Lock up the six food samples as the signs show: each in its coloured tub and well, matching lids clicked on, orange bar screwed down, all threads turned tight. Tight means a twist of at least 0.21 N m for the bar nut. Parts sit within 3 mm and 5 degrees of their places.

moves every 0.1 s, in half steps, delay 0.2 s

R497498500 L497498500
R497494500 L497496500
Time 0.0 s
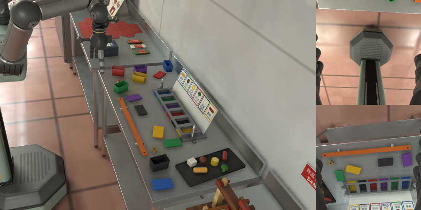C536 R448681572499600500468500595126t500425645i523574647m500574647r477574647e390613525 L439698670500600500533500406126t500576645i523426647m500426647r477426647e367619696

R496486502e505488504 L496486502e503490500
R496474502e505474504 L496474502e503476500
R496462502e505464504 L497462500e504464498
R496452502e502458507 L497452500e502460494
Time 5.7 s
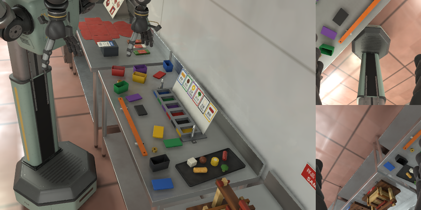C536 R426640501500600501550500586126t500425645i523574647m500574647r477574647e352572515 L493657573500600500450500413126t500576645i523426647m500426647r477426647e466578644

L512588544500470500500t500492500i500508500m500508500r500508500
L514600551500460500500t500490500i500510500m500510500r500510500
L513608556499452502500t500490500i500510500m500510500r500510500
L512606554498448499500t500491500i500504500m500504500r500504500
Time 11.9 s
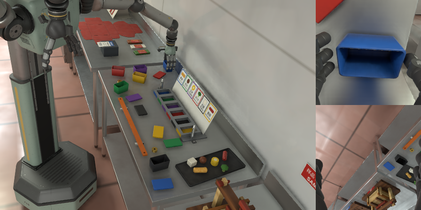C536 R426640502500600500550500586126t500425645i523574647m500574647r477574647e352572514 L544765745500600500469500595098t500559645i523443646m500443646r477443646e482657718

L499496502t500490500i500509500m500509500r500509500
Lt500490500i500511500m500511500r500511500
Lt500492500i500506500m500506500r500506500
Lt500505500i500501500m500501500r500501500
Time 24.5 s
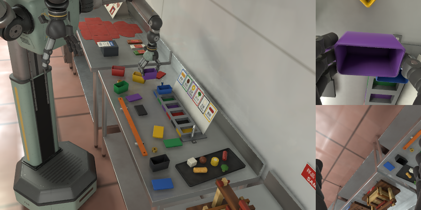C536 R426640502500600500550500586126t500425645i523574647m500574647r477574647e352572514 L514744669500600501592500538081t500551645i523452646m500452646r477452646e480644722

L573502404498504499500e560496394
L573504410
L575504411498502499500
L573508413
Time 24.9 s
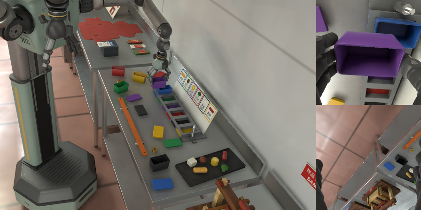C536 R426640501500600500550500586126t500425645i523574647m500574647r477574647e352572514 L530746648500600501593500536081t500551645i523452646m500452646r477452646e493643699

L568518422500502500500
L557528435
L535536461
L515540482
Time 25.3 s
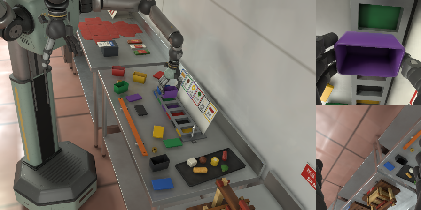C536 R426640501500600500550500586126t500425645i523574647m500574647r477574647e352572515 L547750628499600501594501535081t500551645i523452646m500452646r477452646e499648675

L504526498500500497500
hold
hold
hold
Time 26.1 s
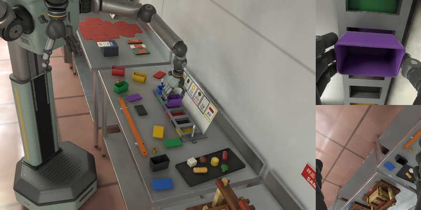C536 R426640501500600501550500586126t500425645i523574647m500574647r477574647e352572515 L550756626500600500594500535081t500551645i523452646m500452646r477452646e499652669

L499510502
L496510502
L496510502
L499508502
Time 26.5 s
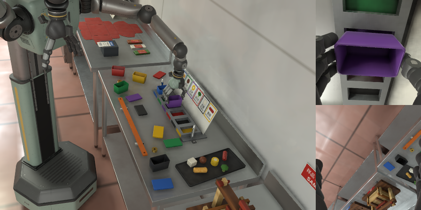C536 R426640501500600500550500586126t500425645i523574647m500574647r477574647e352572515 L550759626500600501594500535081t500551645i523452646m500452646r477452646e499653668

L497508500
L497508500
L497510500
L499510502
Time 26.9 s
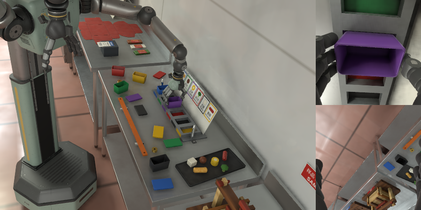C536 R426640501500600501550500586126t500425645i523574647m500574647r477574647e352572515 L550761626500600501594500535081t500551645i523452646m500452646r477452646e499655667

L497506503
hold
L497498500
hold
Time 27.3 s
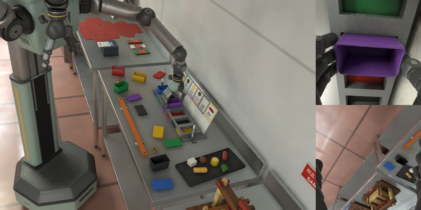C536 R426640501500600501550500586126t500425645i523574647m500574647r477574647e352572515 L550763626500600501594500535081t500551645i523452646m500452646r477452646e499656667

Li500505500m500505500
Lt500495500i500503500m500503500r500503500
Lt500501500i500499500m500499500r500499500
hold
Li500499500m500499500r500499500
Lt500501500i500499500m500499500r500499500
Li500498500m500498500r500498500
Lt500505500i500495500m500495500r500495500
Lt500507500i500493500m500493500r500493500
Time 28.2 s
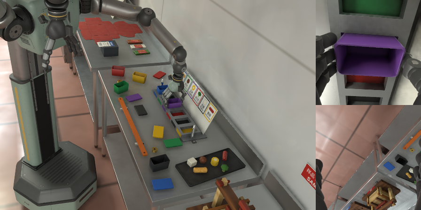C536 R426640501500600501550500586126t500425645i523574647m500574647r477574647e352572515 L550763626500600501594500535084t500553645i523451646m500451646r477451646e499656667

Lt500505500
hold
hold
hold
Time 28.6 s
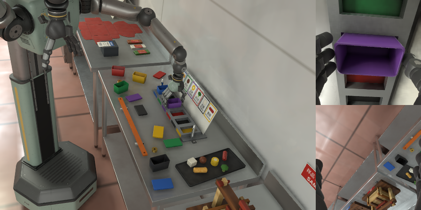C536 R426640501500600501550500586126t500425645i523574647m500574647r477574647e352572515 L550763626500600501594500535096t500558645i523444647m500444647r477444647e499656667

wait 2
L497494500
L499488502
L499466502
L497438503
L499442502
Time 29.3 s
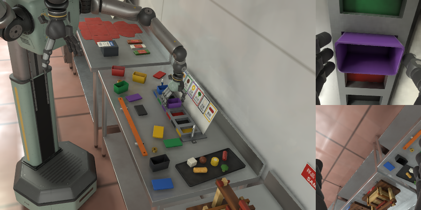C536 R426640501500600501550500586126t500425645i523574647m500574647r477574647e352572515 L550760626500600501594500535097t500558645i523444647m500444647r477444647e499654668

L496472502
hold
hold
hold
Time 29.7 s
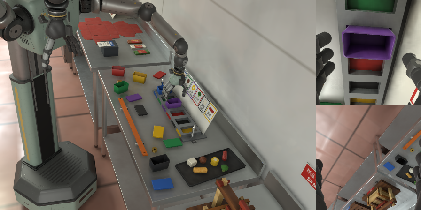C536 R426640501500600500550500586126t500425645i523574647m500574647r477574647e352572515 L550752627500600500594500535097t500558645i523444647m500444647r477444647e499650670

hold
hold
hold
hold
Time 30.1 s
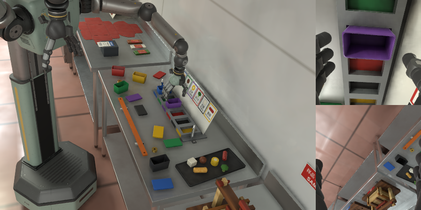C536 R426640501500600501550500586126t500425645i523574647m500574647r477574647e352572515 L550753626500600501594500535097t500558645i523444647m500444647r477444647e499650670

hold
B502498501
B506492503
B513483507
B520474510
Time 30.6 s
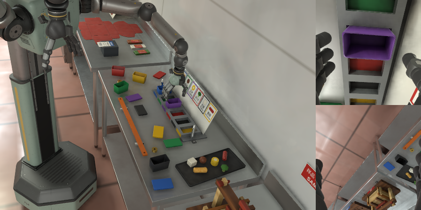C536 R426640501500600500550500586126t500425645i523574647m500574647r477574647e352572513 L550752626500600500594500535097t500558645i523444647m500444647r477444647e499650669

B526467513
B531461516
L497498500 B536455518
B539452520
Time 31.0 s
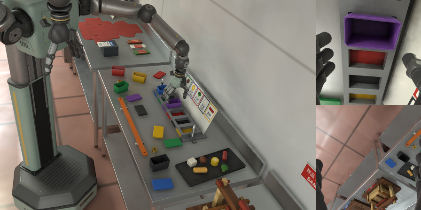C536 R434640485499600501547500588126t500425645i523574647m500574647r477574647e359573495 L553753615500600500592500539097t500558645i523444647m500444647r477444647e500650656

B539451520
B541449521
B541449521
B540451521
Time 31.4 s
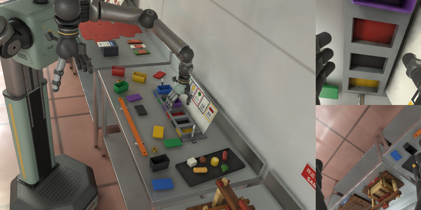C536 R445640465499600500542500591126t500425645i523574647m500574647r477574647e372572467 L557753601500600500590500544097t500558645i523444647m500444647r477444647e502650637

B538452520
B535456518
B530462515
B525469513
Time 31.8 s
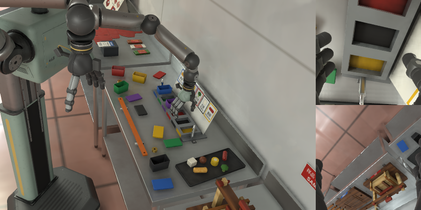C536 R460640442499600501536500593126t500425645i523574647m500574647r477574647e385572441 L562753586500600501587500550097t500558645i523444647m500444647r477444647e505650619

B520475510
B513483507
B506492504
hold
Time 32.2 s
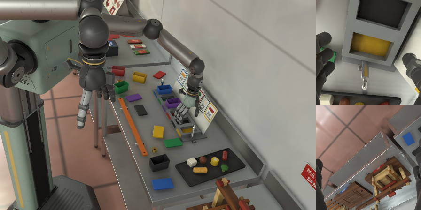C536 R469640428499600501532500595126t500425645i523574647m500574647r477574647e393572427 L566753576500600501585500553097t500558645i523444647m500444647r477444647e507650610

hold
hold
hold
hold
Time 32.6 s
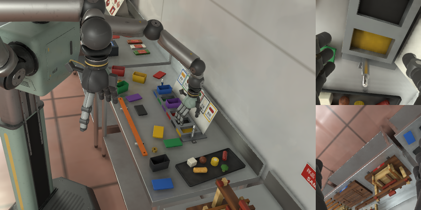C536 R469640429500600500532500595126t500425645i523574647m500574647r477574647e393572427 L566752577500600500585500553097t500558645i523444647m500444647r477444647e507650609

hold
hold
hold
hold
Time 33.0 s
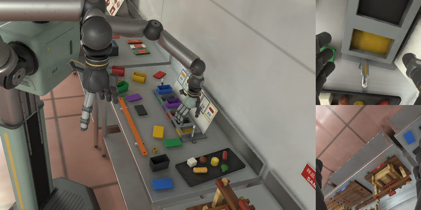C536 R470640428499600501532500595126t500425645i523574647m500574647r477574647e394572427 L566753576500600501585500553097t500558645i523444647m500444647r477444647e508650609

L493498505t500499500i500501500m500501500r500501500
L474498522t500501500i500499500m500499500r500499500
L448496543500498500500
L426494566500496500500t500501500i500499500m500499500r500499500
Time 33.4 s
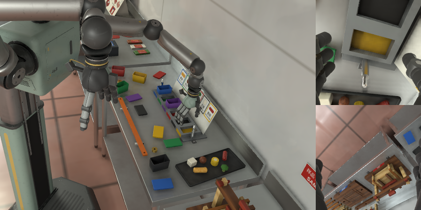C536 R469640429500600500532500595126t500425645i523574647m500574647r477574647e394572427 L565753577500600500585500553096t500557645i523444646m500444647r477444647e507649613

L414492577500496500500
L408492582500496500500
L405494582499496502500
L409494578499494502500
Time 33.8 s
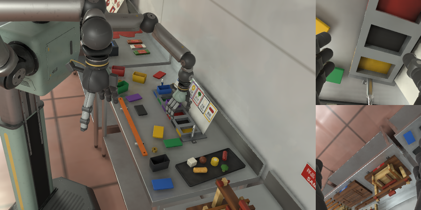C536 R469640429499600500532500595126t500425645i523574647m500574647r477574647e394572427 L549752591500600501583499555098t500558645i523443647m500443647r477443647e496648636

L409494580500494500500e425492583
L408494582500494500500e419490578
L406494581499494502500
L405494582500494503500
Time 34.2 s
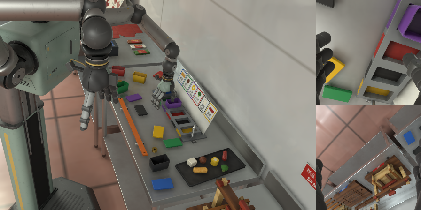C536 R470640429499600500532500595126t500425645i523574647m500574647r477574647e394572427 L529751609501600500581499558098t500558645i523443647m500443647r477443647e478646656

L405494582502494501500
L408494579500494500500
L406494581500494500500
L408494579500494500500
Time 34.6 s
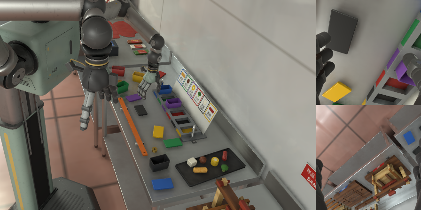C536 R469640429499600500532500595126t500425645i523574647m500574647r477574647e394572427 L509750627500600500578500562098t500558645i523443647m500443647r477443647e454646670

L406494581502494501500e379502523
L409494580502494501500e378502515
L410494576500494500500e385498503
L411494574500496500500e392490495
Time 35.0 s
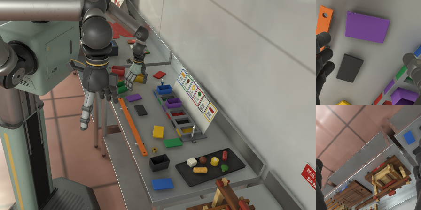C536 R469640429499600500532500595126t500425645i523574647m500574647r477574647e394572427 L489749645500600500575500566098t500558645i523443647m500443647r477443647e427646675

L418494570500496500500e404486490
L433494558e424488488
L450496544e447492489
L472498524
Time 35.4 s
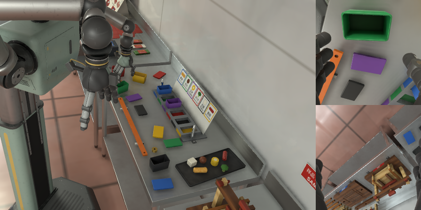C536 R469640429499600500532500595126t500425645i523574647m500574647r477574647e395572427 L470748661500600500573500568098t500558645i523443647m500443647r477443647e405644674

L489498507
hold
hold
hold
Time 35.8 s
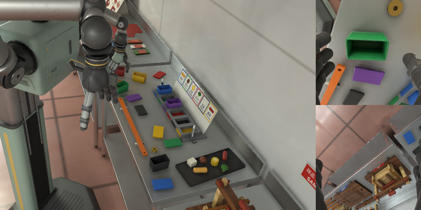C536 R470640429499600500532500595126t500425645i523574647m500574647r477574647e395572427 L466748665500600500573500568098t500558645i523443647m500443647r477443647e401643673

hold
hold
L500498497
L500498497
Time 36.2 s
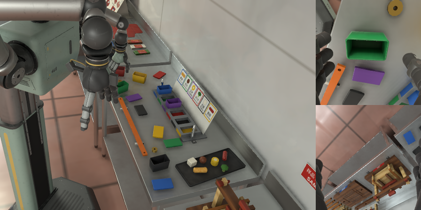C536 R469640429499600500532500595126t500425645i523574647m500574647r477574647e395572427 L466748665500600500573500568098t500558645i523443647m500443647r477443647e401643673

hold
hold
hold
L507518485500498500500
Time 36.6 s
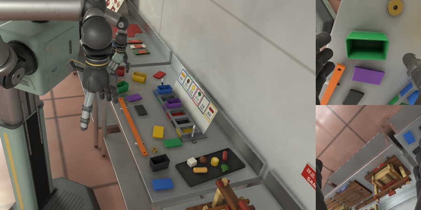C536 R469640429499600500532500595126t500425645i523574647m500574647r477574647e395572427 L466748665500600500573500568098t500558645i523443647m500443647r477443647e401643673

L519542471
L516558477500498500500
L508564491e532520506
L500556497501498498500e522522502
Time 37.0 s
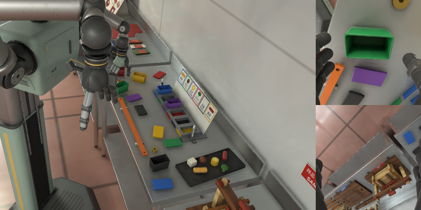C536 R469640429499600500532500595126t500425645i523574647m500574647r477574647e395572427 L469756661500600500572500569098t500558645i523443647m500443647r477443647e408645674

L497542497e517516501
L496520499
hold
hold
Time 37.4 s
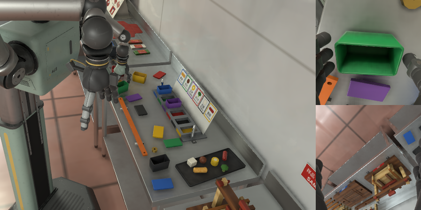C536 R469640429500600500532500595126t500425645i523574647m500574647r477574647e394572427 L469765661500600500571500570098t500558645i523443647m500443647r477443647e412648675

hold
Lt500498500i500502500m500502500r500502500
Lt500494500i500505500m500505500r500505500
Lt500491500i500509500m500509500r500509500
Lt500489500i500511500m500511500r500511500
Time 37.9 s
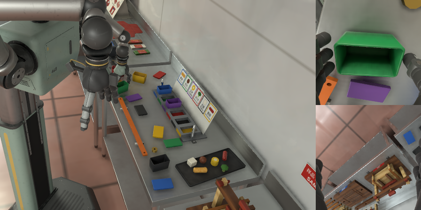C536 R469640429499600500532500595126t500425645i523574647m500574647r477574647e395572427 L469765660500600500571500570096t500558645i523444647m500444647r477444647e412648675

Li500505500m500505500r500505500
Lt500502500i500501500m500501500r500501500
Lt500501500i500501500m500501500r500501500
Lt500497500i500504500m500504500r500504500
